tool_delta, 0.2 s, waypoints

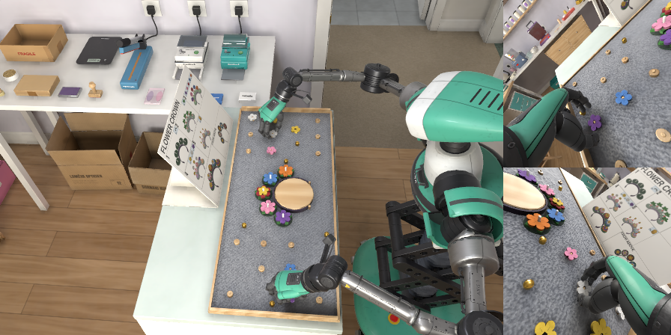R 24 1164 1159, 0 100 -1, -80 -1 -60, 24, tips 15 27 124, 24 66 125, 6 64 125, -10 40 64, -21 39 58. L 51 1144 519, 1 100 0, 97 -1 -24, 51, tips 14 -13 124, 24 -80 125, 6 -80 126, -10 -40 66, -21 -39 59. Base. Camera 1190, -3 76 65, 100 5 0

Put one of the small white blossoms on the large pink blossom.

R501501487500500500484t501515496i499492498m500495498r500500497l501500497 L500500500500500500499t500500500i500500500m500501500r500500500l500500499
